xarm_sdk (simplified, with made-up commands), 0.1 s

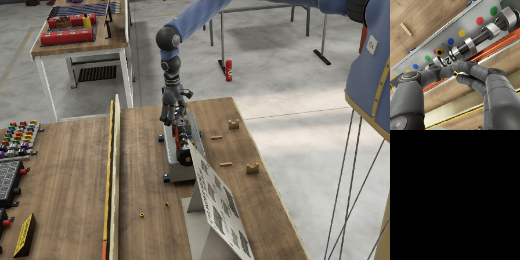R 739 -439 177, 0 -1 -100, 63 78 0, 1, tips 0 -14 159, 15 4 157, -15 14 160. Base. Camera 873 1090 1081, -12 -84 -52, -98 17 -5
arm.set_servo_cartesian([739.1, -439.2, 176.7, -179.8, 0.4, 141.3])
arm.set_gripper_position(4)
arm.move_thumb(0.0, -14.2, 158.6)
arm.move_index(15.2, 4.4, 157.0)
arm.move_middle(-15.2, 13.8, 160.3)
base.move(0.0, 0.0, 0.0)

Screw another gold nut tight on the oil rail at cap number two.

arm.set_servo_cartesian([743.1, -435.9, 175.8, -180.3, 0.3, 117.3])
arm.set_gripper_position(0)
arm.move_thumb(0.0, -6.5, 154.0)
arm.move_index(15.2, 4.1, 156.8)
arm.move_middle(-15.2, 5.4, 156.5)
